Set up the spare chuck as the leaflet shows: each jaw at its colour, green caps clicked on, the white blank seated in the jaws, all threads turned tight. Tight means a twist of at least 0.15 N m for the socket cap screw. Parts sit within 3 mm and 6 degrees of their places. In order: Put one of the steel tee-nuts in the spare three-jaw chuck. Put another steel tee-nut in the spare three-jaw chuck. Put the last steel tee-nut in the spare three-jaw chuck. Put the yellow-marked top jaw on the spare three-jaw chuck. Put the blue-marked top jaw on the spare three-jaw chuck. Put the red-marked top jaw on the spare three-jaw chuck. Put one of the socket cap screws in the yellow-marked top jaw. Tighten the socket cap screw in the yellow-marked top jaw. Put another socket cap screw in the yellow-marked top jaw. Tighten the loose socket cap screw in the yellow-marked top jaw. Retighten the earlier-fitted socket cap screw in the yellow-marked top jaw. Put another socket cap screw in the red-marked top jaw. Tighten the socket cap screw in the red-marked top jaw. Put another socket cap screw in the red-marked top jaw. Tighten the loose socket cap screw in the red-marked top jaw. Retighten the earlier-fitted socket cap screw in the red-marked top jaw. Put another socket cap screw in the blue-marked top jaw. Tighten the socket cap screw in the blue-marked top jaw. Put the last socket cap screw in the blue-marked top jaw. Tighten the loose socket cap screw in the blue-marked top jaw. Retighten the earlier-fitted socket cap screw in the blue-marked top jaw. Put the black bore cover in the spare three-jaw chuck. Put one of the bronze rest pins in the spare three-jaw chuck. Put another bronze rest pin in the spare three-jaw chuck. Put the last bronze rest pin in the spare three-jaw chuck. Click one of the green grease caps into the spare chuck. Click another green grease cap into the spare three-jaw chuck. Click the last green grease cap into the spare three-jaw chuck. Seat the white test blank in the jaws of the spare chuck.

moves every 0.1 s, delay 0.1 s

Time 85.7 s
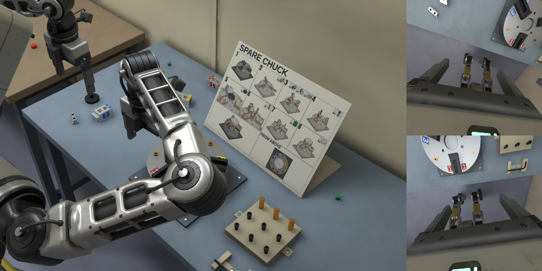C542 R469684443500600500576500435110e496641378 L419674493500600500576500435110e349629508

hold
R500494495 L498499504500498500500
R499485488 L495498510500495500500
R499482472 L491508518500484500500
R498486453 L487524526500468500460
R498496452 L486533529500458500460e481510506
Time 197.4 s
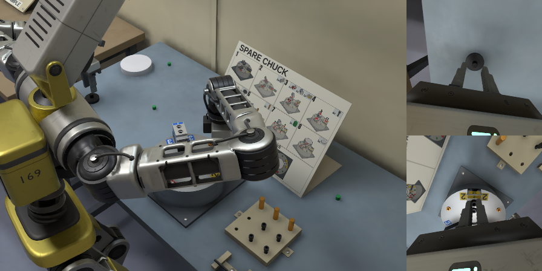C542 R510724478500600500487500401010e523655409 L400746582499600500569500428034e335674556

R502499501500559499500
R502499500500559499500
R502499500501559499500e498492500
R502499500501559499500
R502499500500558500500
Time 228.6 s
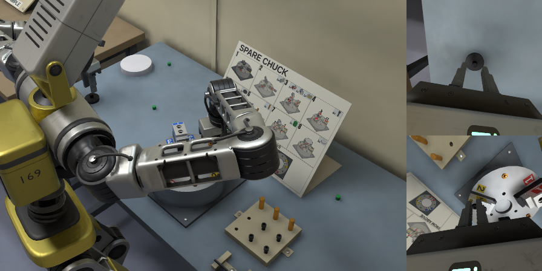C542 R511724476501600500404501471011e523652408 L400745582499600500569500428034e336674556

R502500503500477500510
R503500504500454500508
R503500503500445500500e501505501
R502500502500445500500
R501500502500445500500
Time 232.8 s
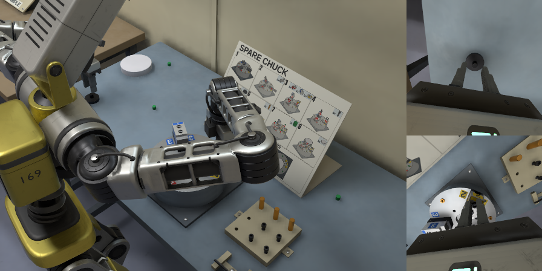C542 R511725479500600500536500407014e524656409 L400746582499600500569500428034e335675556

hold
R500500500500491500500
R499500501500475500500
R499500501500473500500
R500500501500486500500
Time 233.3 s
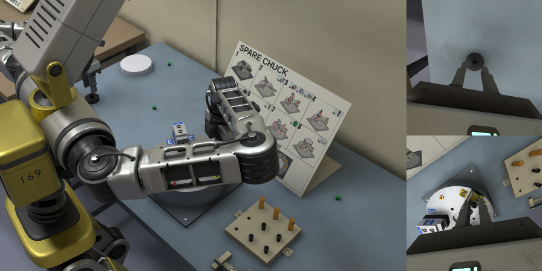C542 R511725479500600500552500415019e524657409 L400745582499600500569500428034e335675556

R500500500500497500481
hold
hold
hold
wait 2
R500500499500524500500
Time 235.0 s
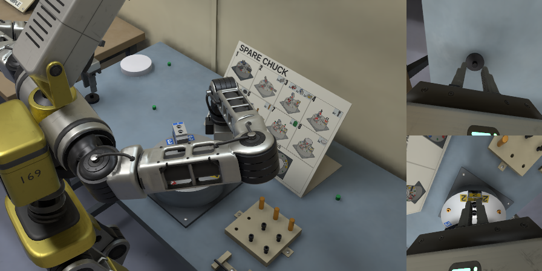C542 R511725478499600500490500400011e524656408 L400746582499600500569500428034e335675556

R500500499500503500500
hold
hold
R500500498499525500500e499495500
R499500497499545500500
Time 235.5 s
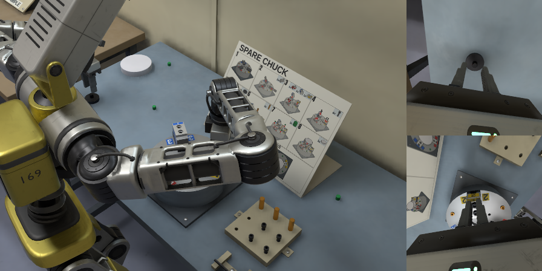C542 R511725478499600500480500402011e524656408 L401746582499600500569500428034e335675556

R499500498500534500500
hold
R500500499499502500500
hold
R500500499499500500510
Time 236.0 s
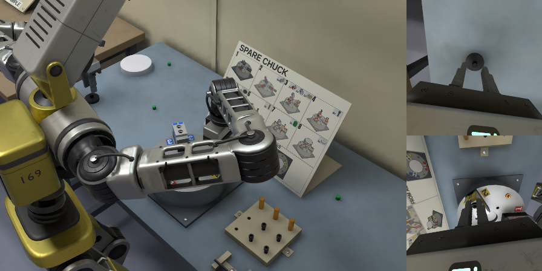C542 R511725478499600500441500420012e523655408 L401746582499600500569500428034e335675556

R500500499500500500507
hold
hold
R499499501
R499494501
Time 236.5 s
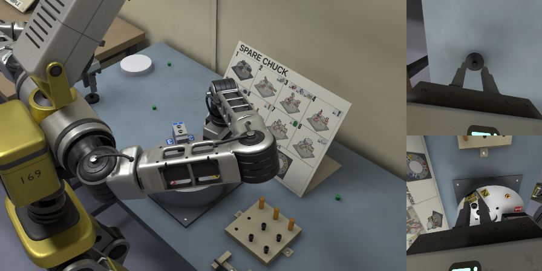C542 R511725477500600500440500420019e523655408 L401745582499600500569500428034e335675556

R499490500500497500500
R493493502500483500500
R487498505500467500500
R484500506500460500500e500499510
R485500505500462500500
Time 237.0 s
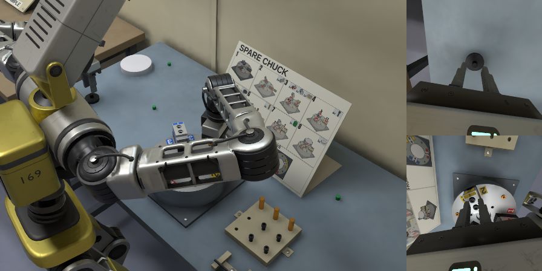C542 R508722478500600500463500407019e523654409 L400745582499600500569500428034e335675556

R490504503500476500500
R496507501
R500507500
R500504500
R500502500
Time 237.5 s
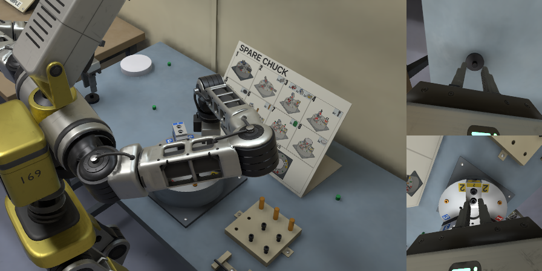C542 R504724480500600500499500400019e523655412 L401746582499600500569500428034e335675556

R500501500500500500481
hold
hold
hold
hold
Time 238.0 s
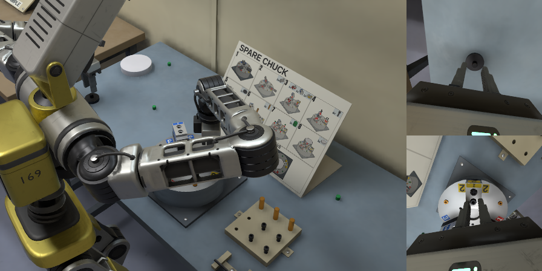C542 R504725480500600500499500400017e523655412 L400746582499600500569500428034e335675556

hold
hold
hold
R500500500500525500500
R501500501500545500500
R501500500499534500500
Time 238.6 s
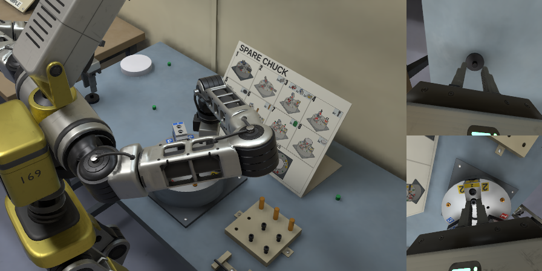C542 R504725480500600500476500403012e523655412 L400746582499600500569500428034e335675556

R500500499500513500500
R500500499500503500500
hold
R500500499499501500510
R500500499499501500508
hold
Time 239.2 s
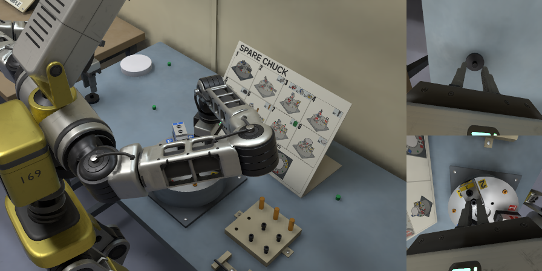C542 R504725480500600500457500410012e523655412 L400746582499600500569500428034e335675556

R500500499500500500500
hold
hold
R500499500
R500495500
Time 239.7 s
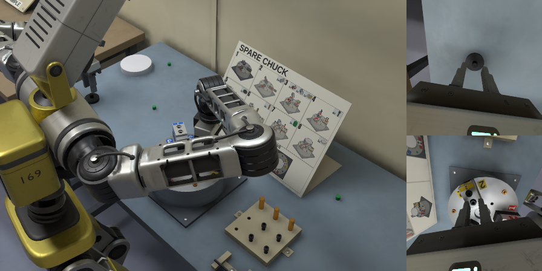C542 R504725480500600500456500410020e523655412 L401746582499600500569500428034e335675556

R500491499e498492499
R504486495500498500500
R510484487500494500500
R521491472500485500500
R531502459500474500508
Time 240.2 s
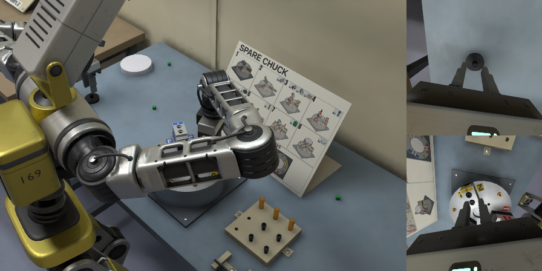C542 R509718474500600500467500406020e523653403 L400746582500600500569500428034e335675556

R534515455500465500500
R532523456500460500500
R531527458499457500500e490516462
R531528458499457500500e488513466
R531529458500461500500
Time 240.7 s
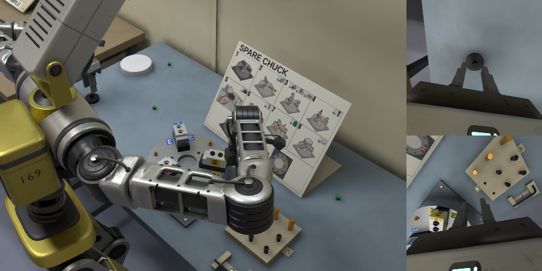C542 R525729452499600500531500405028e519660383 L401745582500600500569500428034e335674556

R529529460500466500500
R522525470500477499500
R514521481499488499500
R506512492499495500500
R502503498500498500500
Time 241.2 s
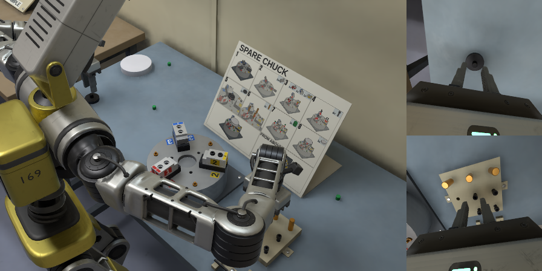C542 R537742436499600499569500428028e514667371 L400745582500600500569500428034e335674556

hold
hold
hold
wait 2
R501506501
R502512502
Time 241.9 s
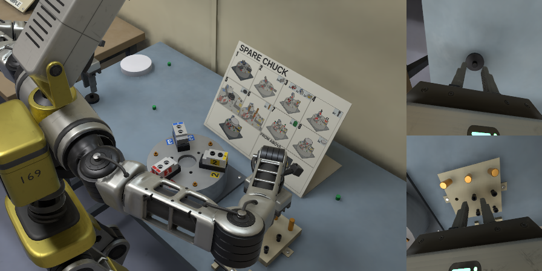C542 R537742436500600500570500428028e513667371 L400745582500600500569500428034e335674556

R502514501500501499500
R501511501
R500507500500500500500
hold
hold
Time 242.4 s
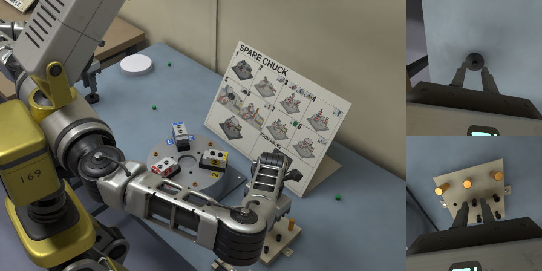C542 R538748437500600500569500428028e515669373 L400745582499600500569500428034e335674556

hold
R499500500500500500472
hold
R500500500
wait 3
R500488500
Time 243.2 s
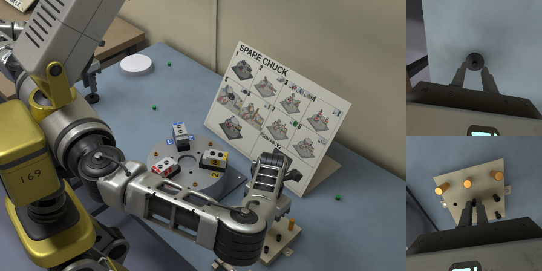C542 R538748437500600500569500428010e515669373 L400746582499600500569500428034e335674556

R497475502500499500500
R482470510500494500500
R466472519500488500500e502489505
R457474525500481500500e506488512
R453476526500476501500e508488517
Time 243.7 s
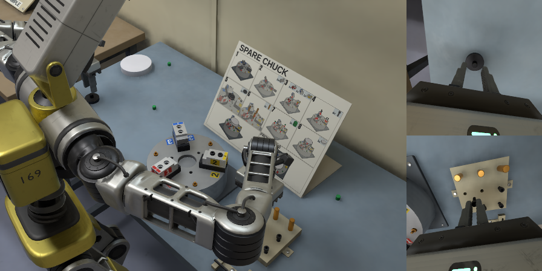C542 R530736441501600500576500435010e514665372 L400745582499600500569501428034e335675556

R453478527500472501500
R453479527500470500500
R453478527500468500500
R453478526500468501500
R453478527500470501500e509481543
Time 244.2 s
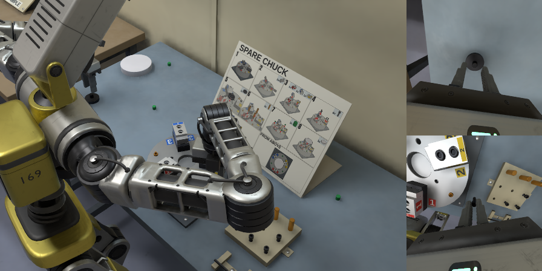C542 R505724455501600500598499482010e520658386 L400745582499600500569500428034e335675556

R452479527500472501500e505478550
R452480527500475501500e502479552
R455484526500480501500e498483552
R468498519501487501500
R483510510501494500500
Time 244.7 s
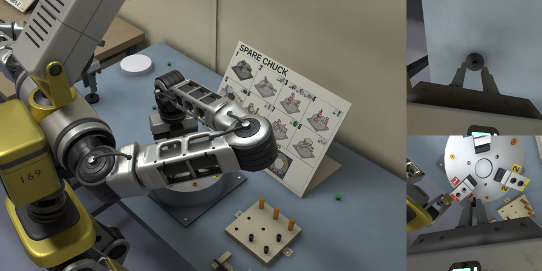C542 R479713469501600499595500532010e522648413 L401745582499600500569501428034e335674556

R494510504
hold
R500500500500500501500
R500500500
hold
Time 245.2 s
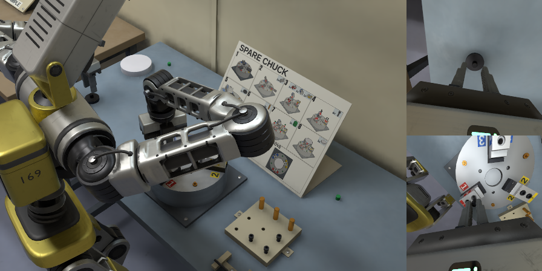C542 R474716472500600500593500537010e521649419 L400746582499600500569500428034e335675556

hold
hold
R500501499
R500503499
R500505499
R500505500
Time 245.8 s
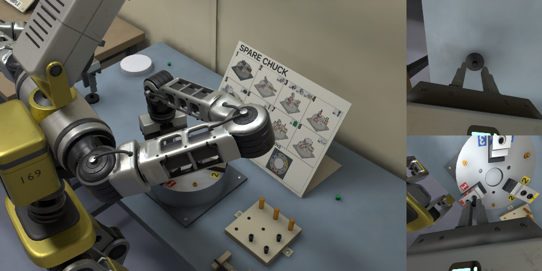C542 R474717472500600500593500537010e522649419 L400745582500600500569500428034e335675556

R500505500
R500506500
R500506500
R500506500
R500506500
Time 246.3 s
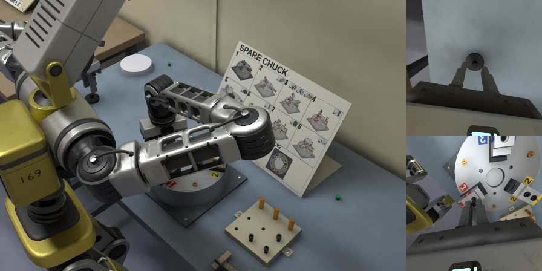C542 R474720472500600500593500537010e522651419 L400745582499600500569500428034e335675556

R500506500
R500505500
R500505500
R500506500
R500506500
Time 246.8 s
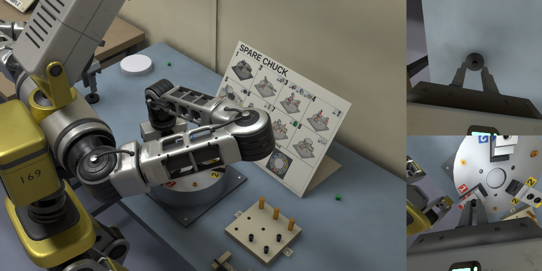C542 R474723472500600500593500537010e522653420 L400745582499600500569500428034e335675556

hold
R500500500
hold
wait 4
R501500500500524499500
R501500499500548499500
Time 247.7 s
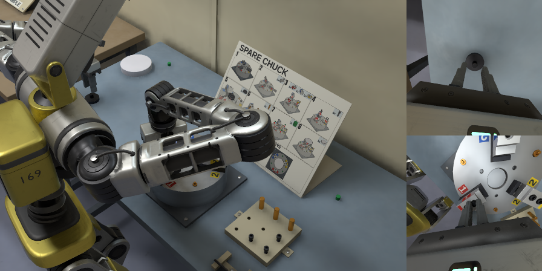C542 R474724472500600500594500533010e522653420 L401745582499600500569500428034e335675556

R501500499500557499500e499494500
R501500499500558500500
R501500499500558500500
R501500499500557500500e497494502
R501500500499557500500
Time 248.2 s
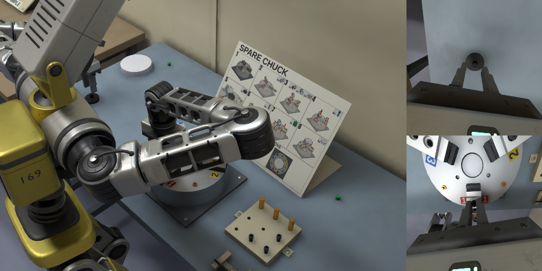C542 R474724472500600501574500433010e522652420 L400746582499600500569500428034e335675556

R501500500499558500500
R500500499500558499500e498491501
R500500499500558499500
R501500499500557499500
R501500499500557500500e497493501
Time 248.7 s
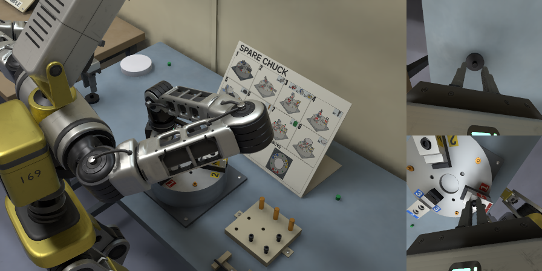C542 R474724472500600500475500403010e521648421 L400746582500600500569500428034e335675556

R501500500500558500500
R500500500500558499500
R500500500500558499500e497492502
R501500499500557500500
R501500499500557500500
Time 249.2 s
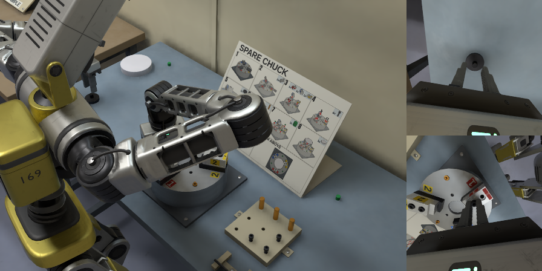C542 R474724472500600500403500476010e520645422 L400746582499600500569500428034e335675556

R501500500500558499500e496491503
R501500500500558499500
R501500499500558499500
R500500499500558499500e495490503
R500500499500557499500
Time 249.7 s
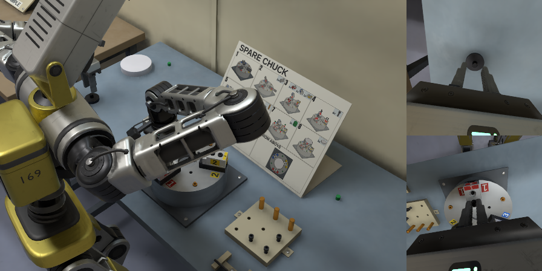C542 R474724472500600500434500575010e518641422 L400746582500600500569500428034e335675556

R500500499500557500500
R501500499500554500500e495490502
R501500499499534500500
hold
hold
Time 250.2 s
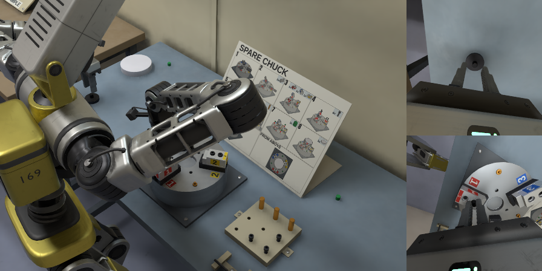C542 R474724472500600500512500599010e516637423 L400746582500600500569500428034e336674556

R500500499500500499500
hold
hold
R500500499499475500512
R500500499499450500500
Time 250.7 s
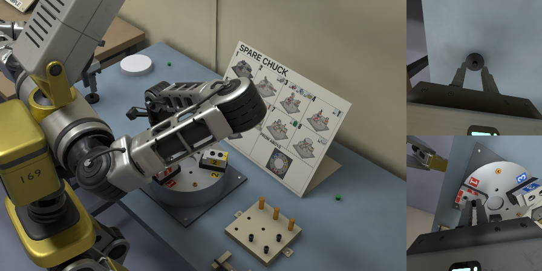C542 R474724472500600500508500600010e516636423 L400746582499600500569500428034e336674556

R501500500500440500500
R500500500500440500500e503508499
R500500500500441500500
R500500500500441500500
R500500500500441500500e502507500
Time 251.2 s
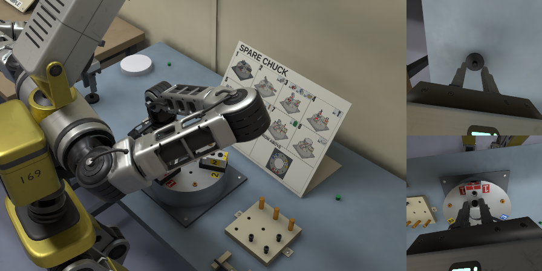C542 R474724472500600500415500552022e518641422 L400746582499600500569500428034e335675556

R500500500500441500500
R500500500500441500500
R500500500500441500500e502506500
R500500500499441500500
R500500500499441500500
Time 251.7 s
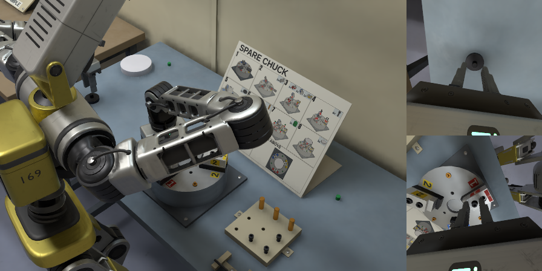C542 R474724472500600500415500447022e520645421 L401745582500600500569500428034e335674556

R500500501500441500500e502506499
R500500500500441500500
R500500500500441500500
R500500500500441500500e502504498
R500500500499441500500
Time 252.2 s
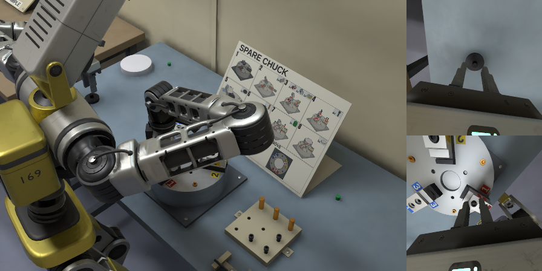C542 R474724472501600500510500401022e521649421 L400746582499600500569500428034e335675556

R500500500499441500500
R500500500499441500500e501505501
R500500500500441500500
R500500500500441500500
R500500500500441500500e501504499
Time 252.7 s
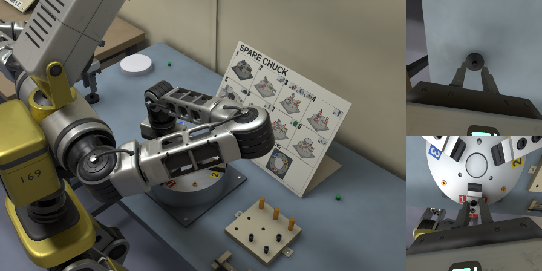C542 R474724472501600500594499465022e522652421 L400745582500600500569500428034e335674556

R500500500499441500500
R500500500499449500478
R500500500500490500500e500499500
R500500500500534500500
R500500500500555500500
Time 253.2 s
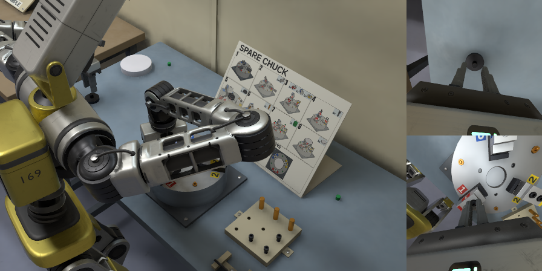C542 R474724472500600500597500525010e522653421 L401745582500600500569500428034e335674556

R500500500500559500500e498493500
R500500500501559500500
R501500500500559499500
R501500500500560499500
R501500500500560500500e498494501
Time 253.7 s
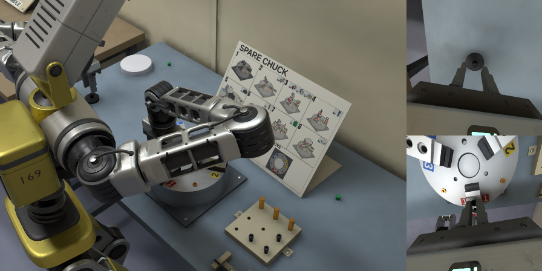C542 R474724472500600500566500425010e522651421 L400746582499600500569500428034e335675556

R501500499500559500500
R501500499500559499500
R501501499500559499500e497493502
R501501499500559499500
R501501499500559500500
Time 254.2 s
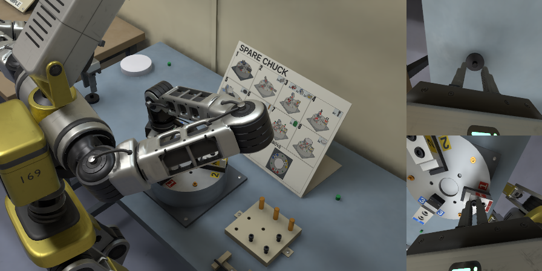C542 R474724472500600500462500408010e521648421 L400746582500600500569500428034e335674556

R501501499500559500500e497492501
R501500498499559500500
R500500498499559499500
R500500498500559499500
R500500498500559499500e496491502
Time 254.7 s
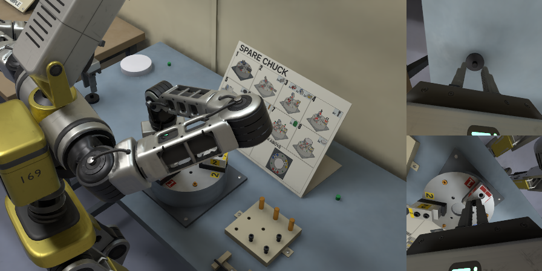C542 R474724472500600500400500493010e520645422 L401746582499600500569500428034e335674556

R500500498500559500500
R500501498499559500500e496490502
R500501498499559500500
R499500498500559500500
R500500499500559500500e495491502
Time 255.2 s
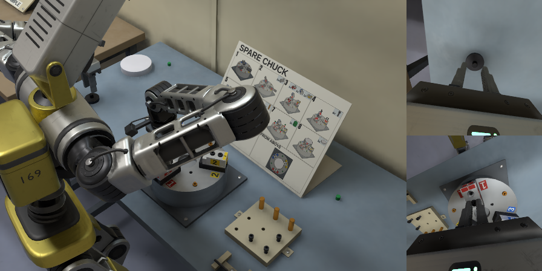C542 R474724472500600500450500587010e518640422 L400746582500600500569500428034e335675556

R500501499500555500500
R500500499500535500500
hold
hold
hold
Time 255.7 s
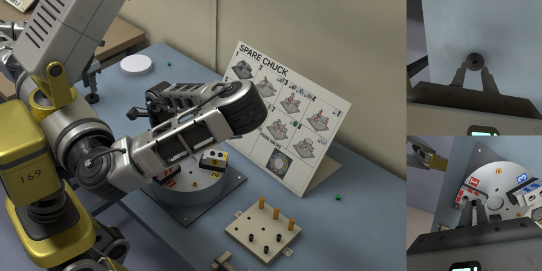C542 R474724472500600500512500599010e516637422 L401746582499600500569500428034e335675556

R500500500499476500512
R500500500499451500500
R500500500500441500500e503507499
R500500500500441500500
R500500500500441500500
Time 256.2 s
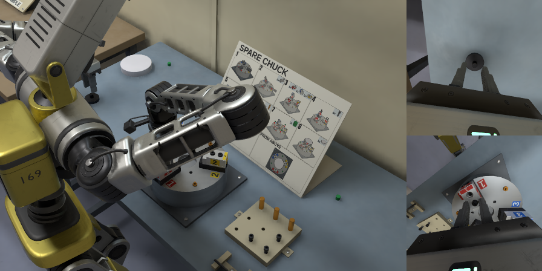C542 R474724472500600500445501584022e518640422 L401746582499600500569500428034e335675556

R500501500500441500500e504507499
R500500500500441500500
R499500500500441500500
R500500500500441500500
R500500500500441500500e502505498
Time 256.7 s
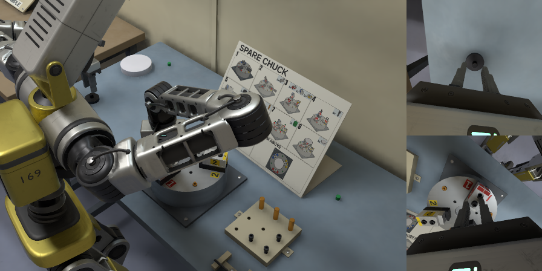C542 R474724472501600500401501488022e520644422 L400746582500600500569500428034e335674556

R500500500499441500500
R500500500499441500500
R500500500500441501500e501505499
R500500500500441500500
R500500500500441500500
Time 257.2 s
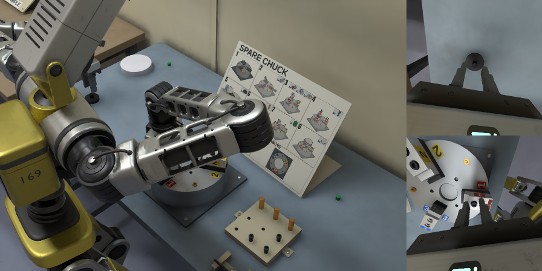C542 R474724472500600500466500406022e521648421 L401745582499600500569500428034e335675556

R500500500499441500500
R500500500499441500500e501504501
R500500500500441500500
R500500500500441500500
R500500500500441500500e501503499
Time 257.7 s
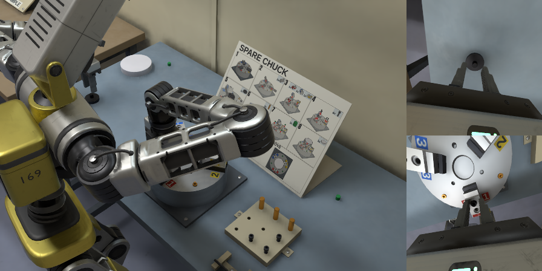C542 R474724472501600500569500428022e522651421 L400746582500600500569500428034e335675556

R500500500499441500500
R500500500499441500500
R500501500500441500500
R500500500500449500478e501501499
R500500500500490500500
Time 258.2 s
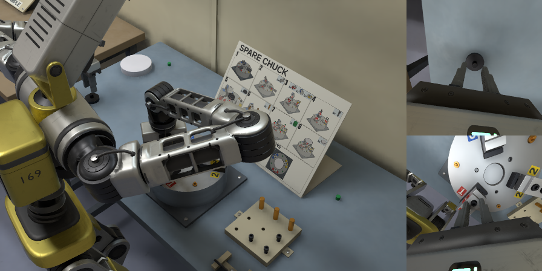C542 R474724472500600500596500529022e523654421 L401745582499600500569500428034e335675556

R500500500500534500500
R500500500500555500500
R500500500500559500500e498494501
R501500500500559500500
R501500500500559500500
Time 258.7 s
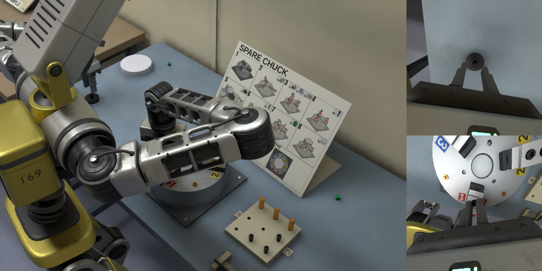C542 R474724472500600500592500461010e522652421 L400746582499600500569500428034e335675556

R501500500500560500500e498494501
R501500500500560499500
R501500500500559499500
R501500499500559499500e498494501
R501500499500559500500
